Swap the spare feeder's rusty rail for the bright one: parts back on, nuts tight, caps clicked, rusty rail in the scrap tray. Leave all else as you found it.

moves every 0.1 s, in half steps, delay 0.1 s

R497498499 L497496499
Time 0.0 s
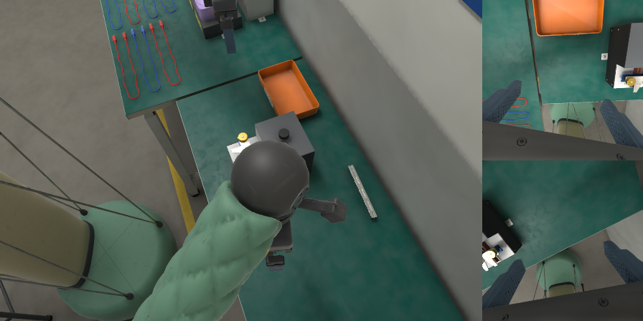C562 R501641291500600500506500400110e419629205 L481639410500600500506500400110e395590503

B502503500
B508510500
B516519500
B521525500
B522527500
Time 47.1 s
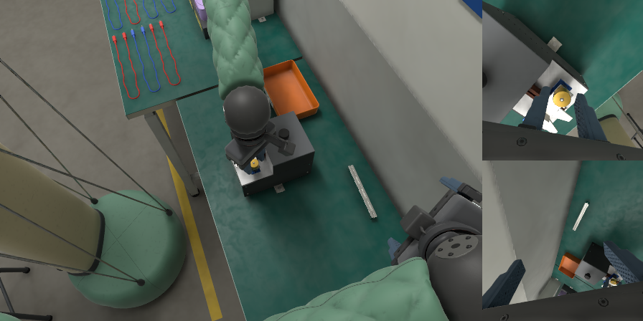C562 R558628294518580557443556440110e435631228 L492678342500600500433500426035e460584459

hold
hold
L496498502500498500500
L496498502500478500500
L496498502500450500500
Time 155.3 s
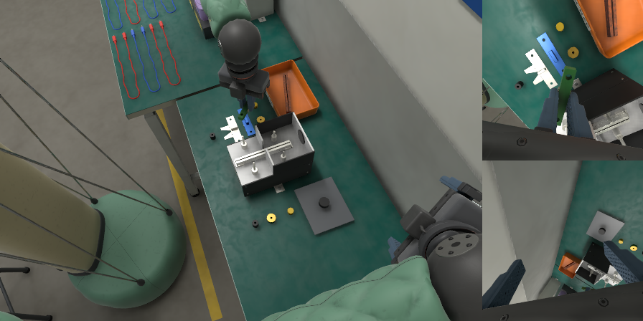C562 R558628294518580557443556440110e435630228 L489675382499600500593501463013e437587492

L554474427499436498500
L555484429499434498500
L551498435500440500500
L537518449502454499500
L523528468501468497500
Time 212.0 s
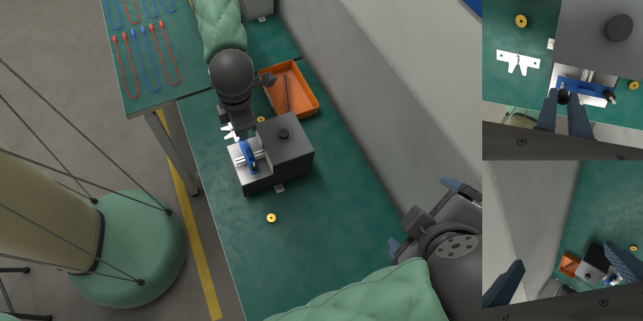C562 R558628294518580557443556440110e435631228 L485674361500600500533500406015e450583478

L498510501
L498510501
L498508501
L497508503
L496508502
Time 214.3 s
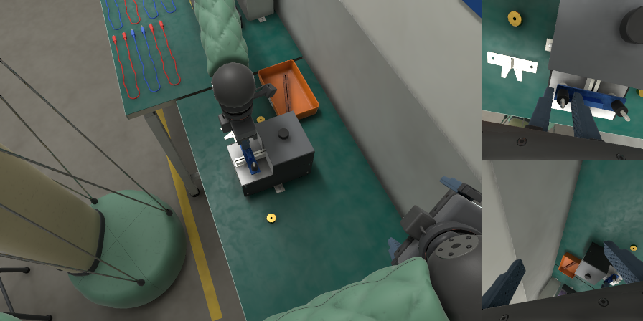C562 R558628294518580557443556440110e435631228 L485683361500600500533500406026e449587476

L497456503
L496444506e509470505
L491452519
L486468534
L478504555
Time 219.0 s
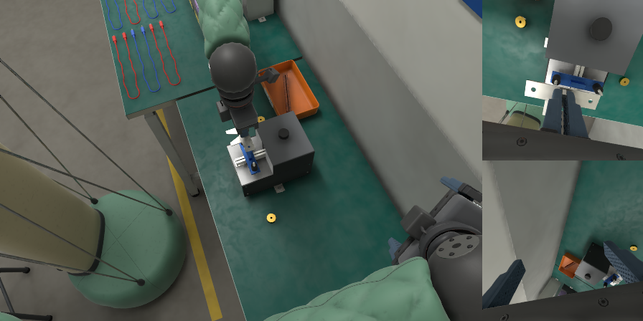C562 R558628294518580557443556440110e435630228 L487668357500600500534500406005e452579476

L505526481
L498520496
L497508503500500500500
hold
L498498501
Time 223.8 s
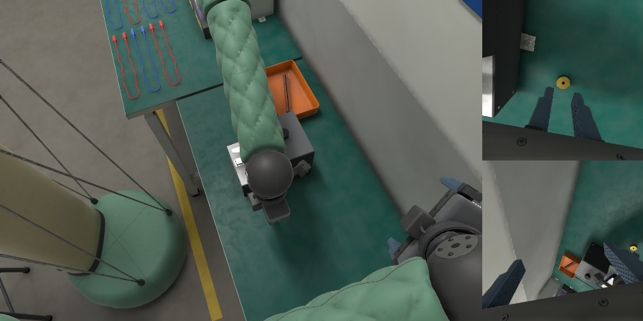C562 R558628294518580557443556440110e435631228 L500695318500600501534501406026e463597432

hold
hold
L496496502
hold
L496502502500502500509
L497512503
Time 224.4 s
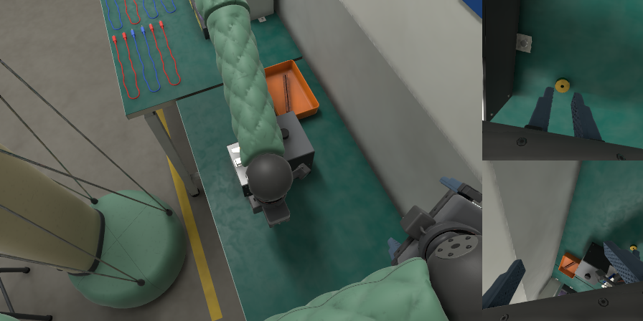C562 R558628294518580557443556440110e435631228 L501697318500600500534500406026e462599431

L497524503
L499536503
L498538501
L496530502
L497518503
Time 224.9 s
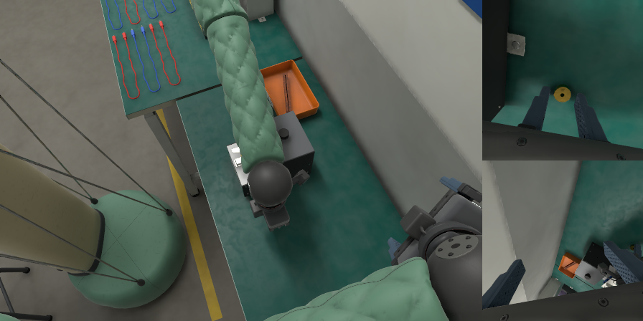C562 R558628294518580557443556440110e435631228 L501705318500600500533500406035e461602429

hold
L499498503
hold
hold
L498498501500500500465
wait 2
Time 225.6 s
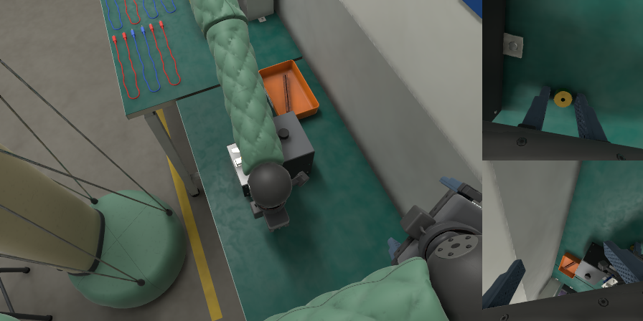C562 R558628294518580557443556440110e435631228 L501707318500600500533500406035e460604428

hold
hold
hold
L496490502
L496476502
L498456501
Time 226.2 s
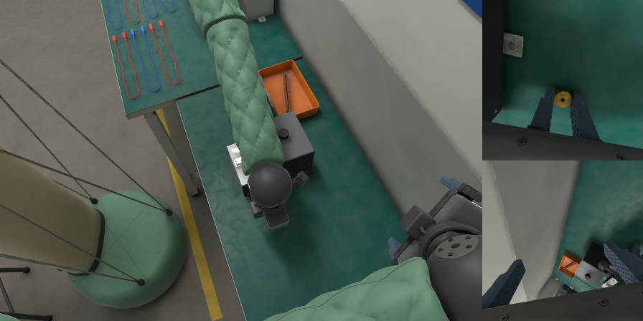C562 R558628294518580557443556440110e435631228 L500706318500600500533500406023e461604428

L499436503
L497424503500494500500
L496420506500482500500
L495422509500460500500
L494428516500436500500
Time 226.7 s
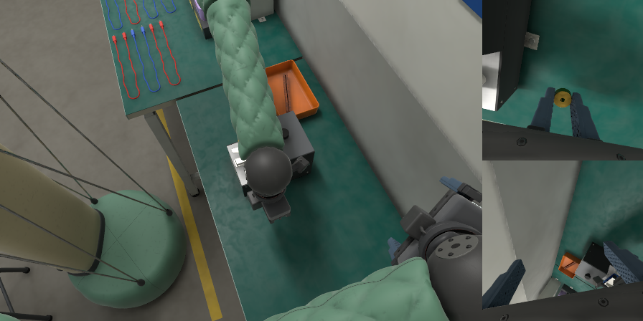C562 R558628294518580557443556440110e435631228 L500690318500600500541500409023e463596433

L491438519500416500500
L490450522500406500500
L490458524500400500500
L490464522500398500500
L490468524500396500500
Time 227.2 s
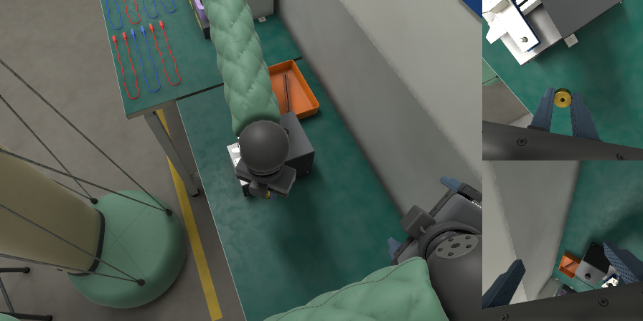C562 R558628294518580557443556440110e435631228 L499676323500600500594500466023e461597441

L488472523500396500500
L489474524499396498500
L489478524502396499500
L490480524502394499500e471544508
L488482523500392500500
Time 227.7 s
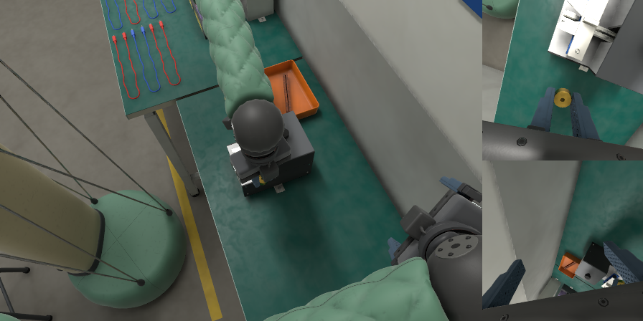C562 R558628294518580557443556440110e435631228 L497670329500600500584500555023e455604448

L489486524500390500500
L489486526500390500500
L490488524502394499500
L489492524500392500500
L490494524500394500500
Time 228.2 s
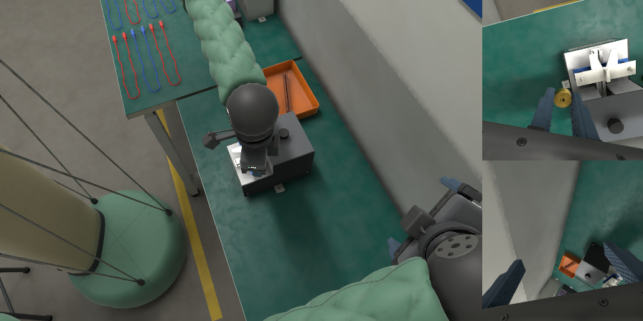C562 R558628294518580557443556440110e435630228 L494667335500600500503500600023e446615451

L489496526500390500500
L489500524502392499500
L489506524502392499500
L492512521502406499500e472534495
L493520518500422500500e486514504
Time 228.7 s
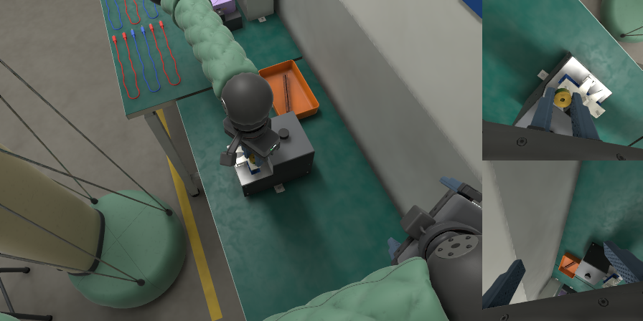C562 R558628294518580557443556440110e435630228 L492668341499600500420500560023e435628452

L495524513500448500500e493508503
L497526508500474500500
L496520502
hold
hold
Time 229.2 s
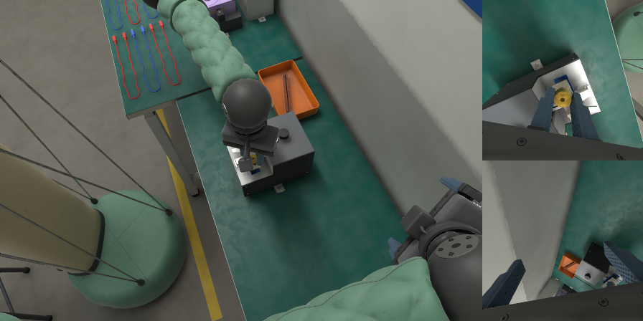C562 R558628294518580557443556440110e435631228 L492674343499600500405499531023e431632453

hold
hold
L499498503
L499502503
L499504503
L496508502
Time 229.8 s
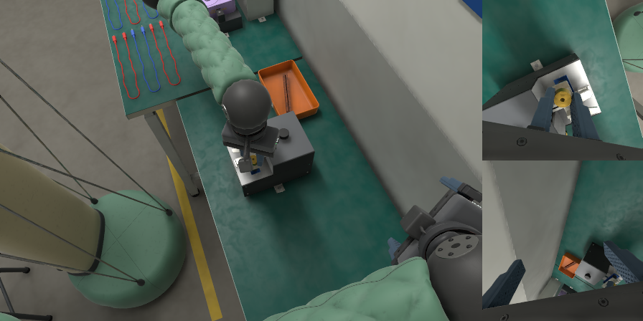C562 R558628294518580557443556440110e435631228 L492675343500600500405500531023e431632453

L496508502
L496510502
L497510503
L499508503
L499504503
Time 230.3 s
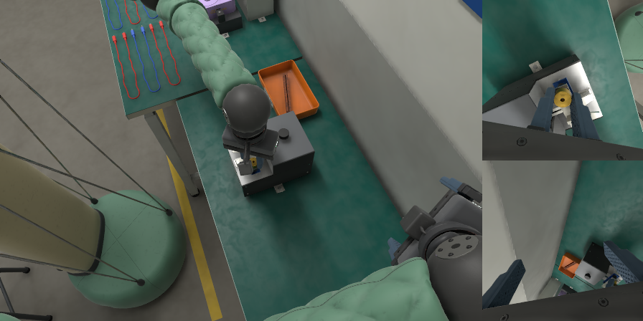C562 R558628294518580557443556440110e435631228 L492677343500600500405500532023e430633453

hold
hold
L497500503500528500500
L497500503500558500500
L497500503500586500500
L497500503500600500500
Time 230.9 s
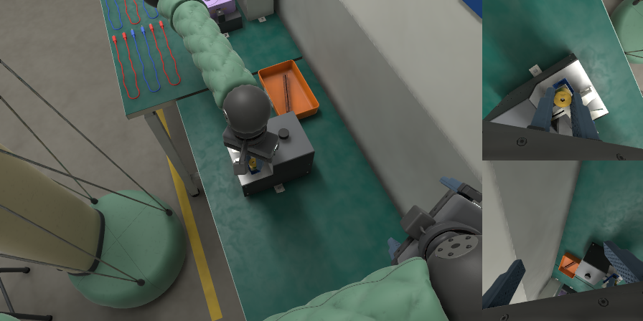C562 R558628294518580557443556440110e435631228 L492678343500600500413500549023e432630454

L497500503500608500500
L497500503500610500500
L497500503500610500500
L497500503500612500500
L497500503500610500500
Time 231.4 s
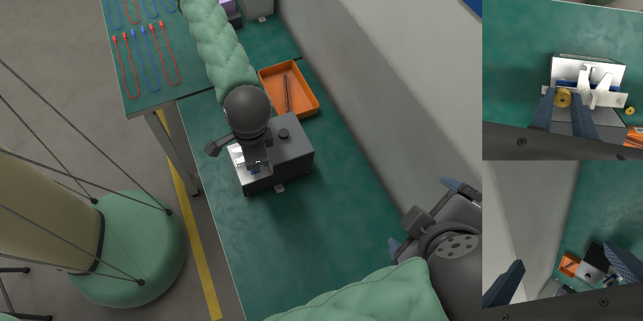C562 R558628294518580557443556440110e435631228 L492678343500600500487500599023e441618459

L497500503500612500500
L497500503500612500500
L497500503500610500500
L497500503500610500500
L498500505500608500500
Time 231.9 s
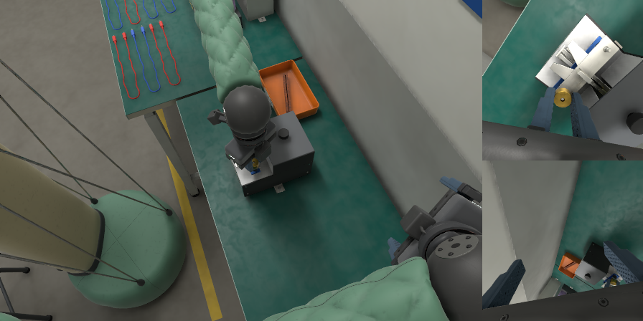C562 R558628294518580557443556440110e435631228 L492678343500600500575500566023e449605460

L498500505500610500500
L498500505500610500500
L497500503500612500500
L497500503500612500500
L497500503500610500500
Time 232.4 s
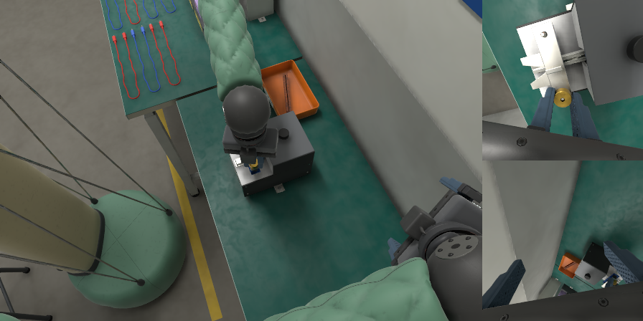C562 R558628294518580557443556440110e435631228 L492678343500600500597500475023e455594460

L498500505500612500500
L498500505500610500500
L498500505500610500500
L497500503500610500500e523460482
L499500503500610500500
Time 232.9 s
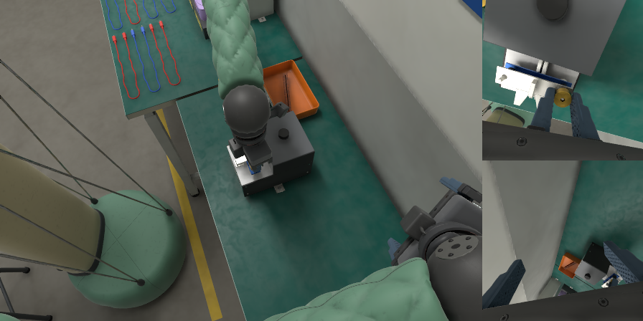C562 R558628293518580557443556440110e435631228 L491678343500600500534500406023e460584459

L499500503500610500500
L497500503500608500500
L497500503499596498500
L497500503499576498500
L497500503500546500500
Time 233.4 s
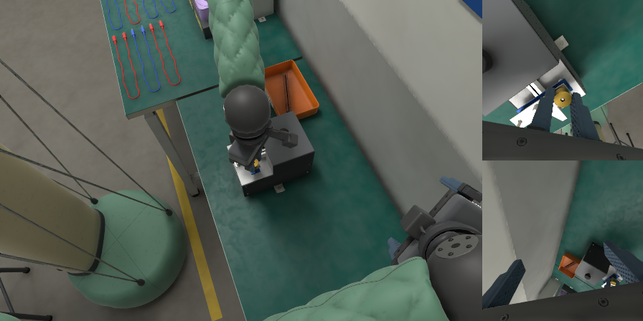C562 R558628294518580557443556440110e435631228 L491678343500600500445500417023e464574456

hold
hold
hold
L496496502500500500500
hold
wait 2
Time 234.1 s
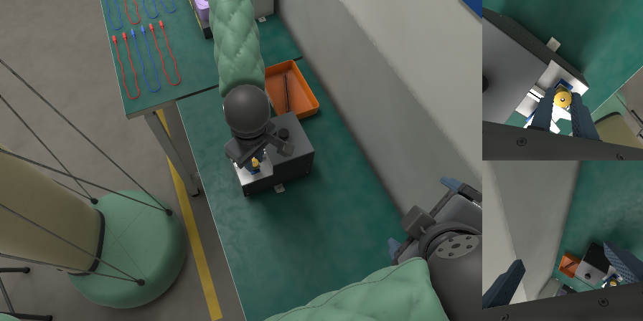C562 R558628294518580557443556440110e435631228 L492678343500600500429500429023e464572456

hold
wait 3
L496496502500500500512
hold
hold
hold
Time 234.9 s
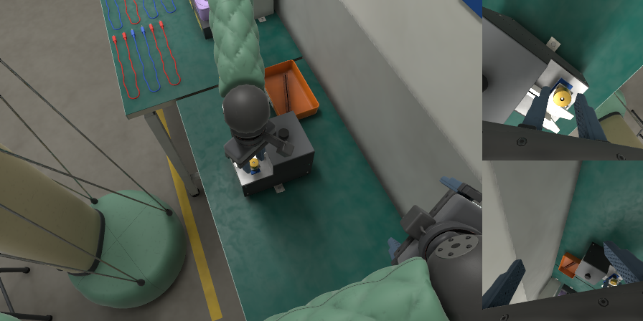C562 R558628294518580557443556440110e435631228 L491678343500600500429500429035e465572456

L499498503500494500500
L499500503500466500500
L499502503500436500500
L499500503500406500500
L499498503500390500500
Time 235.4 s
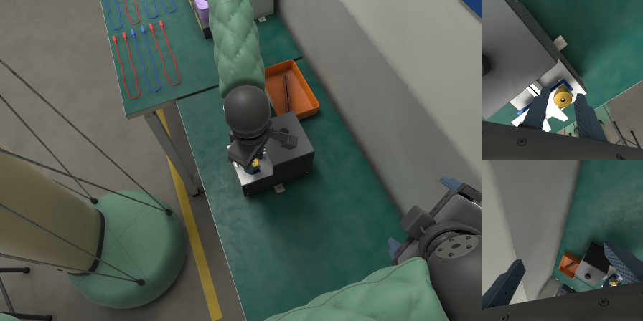C562 R558628294518580557443556440110e435631228 L492678343500600500454500411035e464574457

L497498503500382500500
L497498503502382499500
L496498502502380499500
L497496499500382500500
L498496501499384498500
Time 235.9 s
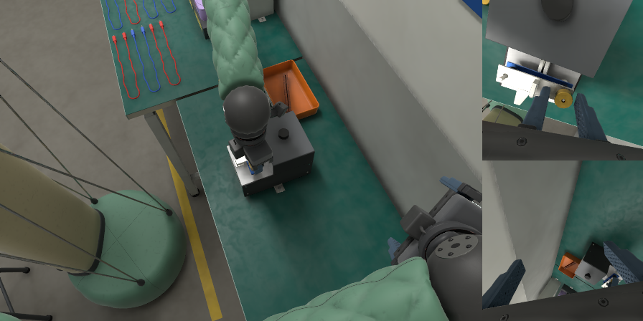C562 R558628294518580557443556440110e435631228 L492678343500600500554500416035e459585459

L496498502499382498500
L496498502500380500500
L499498503500380500500
L499498503500382500500
L498498501500382500500
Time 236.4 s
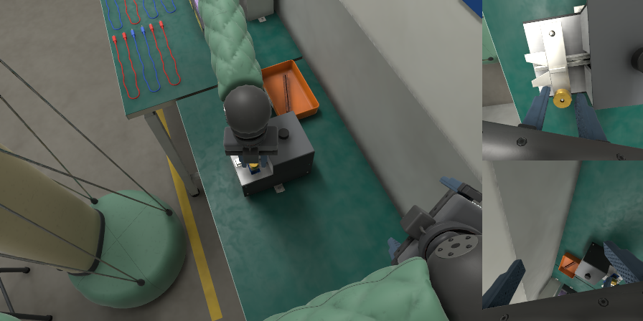C562 R558628294518580557443556440110e435631228 L492678343500600500600500507035e453597461

L496498502502380499500
L496498502502382499500
L498498501499382498500
L498498501499380498500
L496498502502384499500e476546484
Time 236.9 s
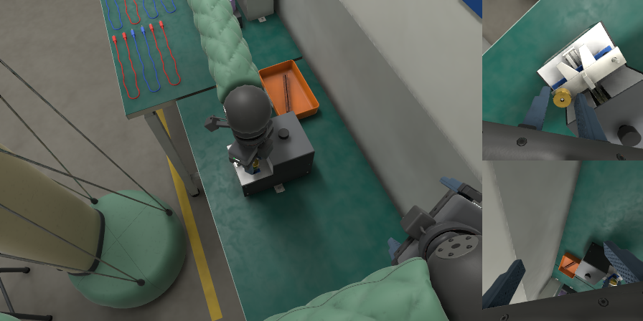C562 R558628294518580557443556440110e435631228 L492678343500600500543500590035e446610460

L496498502500380500500
L498496501500382500500
L498498501500382500500
L497498499502380499500
L498498501502384499500
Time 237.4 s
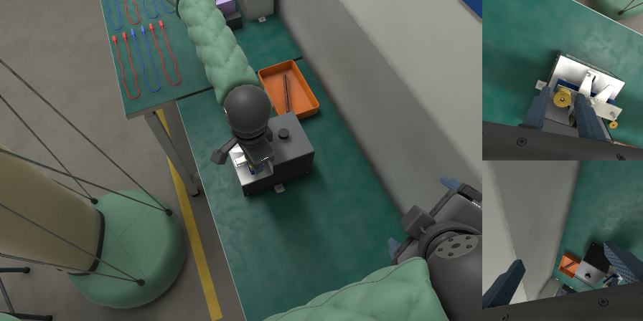C562 R558628294518580557443556440110e435631228 L492678343500600500441500581035e438623457

L498496501500400500500
L499498503500422500500
L496498502500456500500
hold
L499496503501498497500
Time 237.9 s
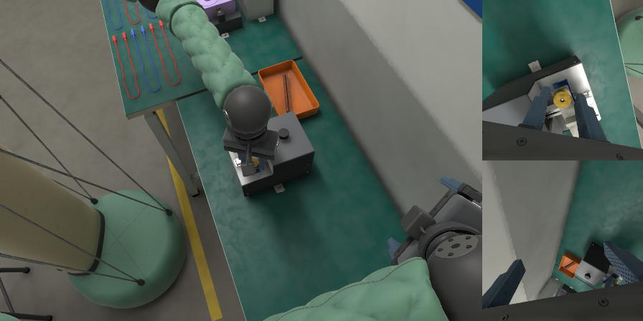C562 R558628294518580557443556440110e435631228 L491678343499600500404499526035e430634453

hold
hold
L498496501500500500465
hold
hold
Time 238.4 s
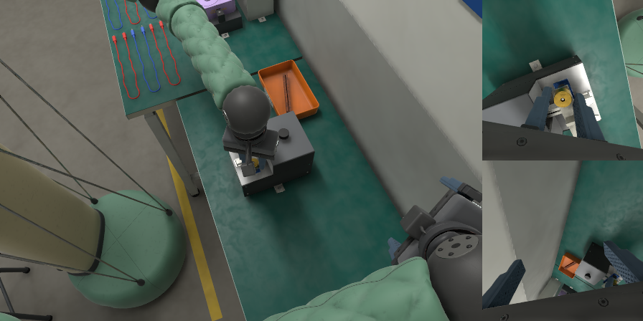C562 R558628294518580557443556440110e435631228 L492678343500600500403500526024e430634453

hold
L499498503500508500500
L499498503500532500500
L498498501500560500500
L498498501500586500500
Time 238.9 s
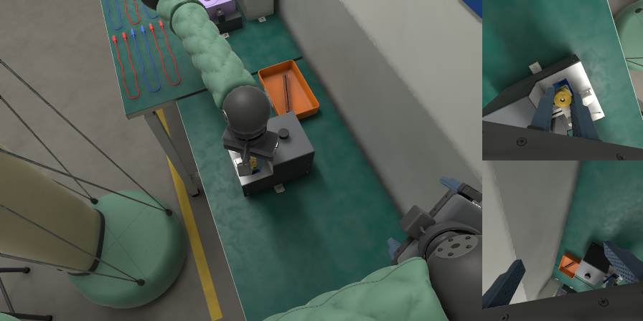C562 R558628294518580557443556440110e435631228 L492678343500600500408500539023e431633453

L498498501500602500500
L498498501500608500500
L499498503500608500500
L499498503500610500500
L499498503500608500500
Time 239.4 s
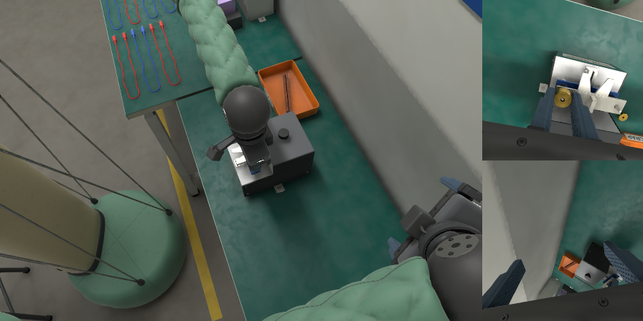C562 R558628294518580557443556440110e435631228 L492678343500600500474500597023e439620458

L498498501500610500500
L498498501500608500500
L498498501500610500500
L499498503500612500500
L499498503500610500500
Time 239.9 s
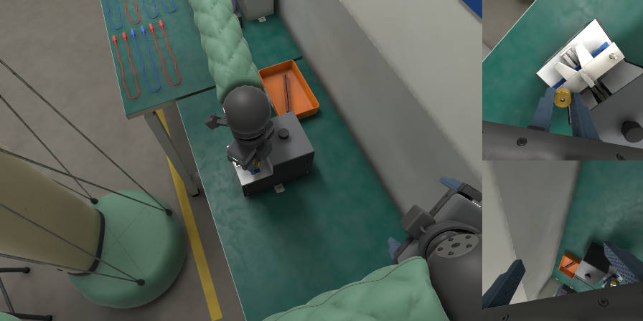C562 R558628294518580557443556440110e435631228 L492678343500600500565500576023e447608460

L499498503500610500500
L499498503500610500500
L498498501500610500500
L498498501500608500500
L498498501500610500500
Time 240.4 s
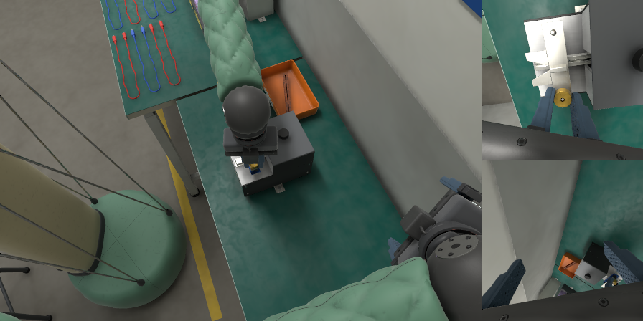C562 R558628294518580557443556440110e435631228 L492678343500600500599500488023e454596460

L499498503500608500500
L499498503500608500500
L499498503500612500500
L498498501500608500500
L498498501500608500500
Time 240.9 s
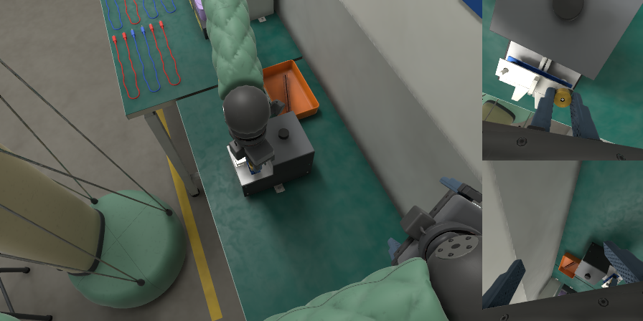C562 R558628294518580557443556440110e435631228 L492678343500600500546500411023e459586459

L498498501500612500500
L498498501500610500500e521460482
L498498501500606500500
L498498501500594500500
L498498501500574500500
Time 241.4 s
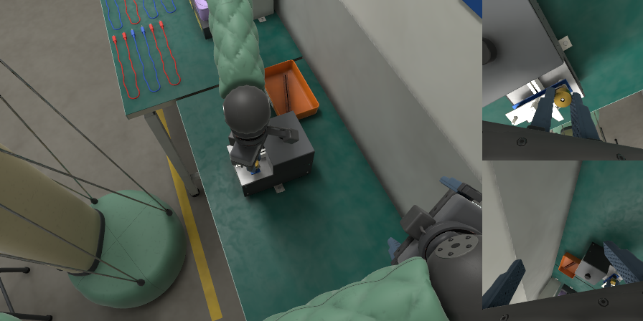C562 R558628294518580557443556440110e435631228 L492678343500600500454500411023e463575457

L498498501500542500500
hold
hold
L498498501500500500512
hold
hold
